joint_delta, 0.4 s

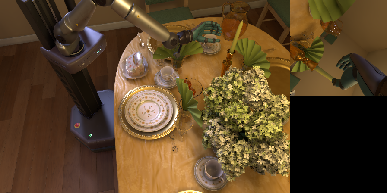R joints -21 48 7 84 -47 -44 -63, 684 404 346, 94 34 -5, -34 94 -7, 38, tips 15 20 125, 21 73 125, 4 73 125, -13 74 121, -28 75 109. Torso joints 727. Camera 940 -433 1080, -38 41 -83, 80 60 -7

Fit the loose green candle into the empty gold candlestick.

R500437501583523488479501t500499500i500500500r500500500l500500500
